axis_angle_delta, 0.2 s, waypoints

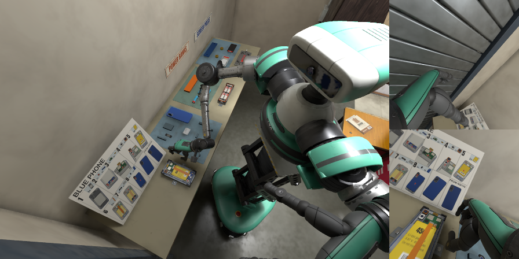R 469 -116 58, 35 8 -93, 77 -58 24, 25, tips 15 19 108, 16 75 108, 6 44 71, -10 40 63, -21 39 57. L 333 321 686, 73 -55 -40, -62 -79 -3, 96, tips 15 12 123, 21 -106 124, 4 -106 125, -13 -107 122, -28 -104 102. Base. Camera 431 342 1000, -8 -55 -83, -98 17 -2

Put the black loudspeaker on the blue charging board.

right position: 0.9 -4.8 0.0; rotation: -0.20 -0.96 -0.19 5.2; gripper: 2.7; thumb: 0.1 -0.3 -0.1; index: 0.0 0.3 -0.1; middle: 0.0 0.0 0.4; ring: 0.0 0.0 0.2; little: 0.0 0.0 0.3
left position: -0.1 0.0 0.0; rotation: 0.24 -0.78 0.58 0.1; thumb: 0.0 0.0 0.0
base: 0.0 0.0 0.0
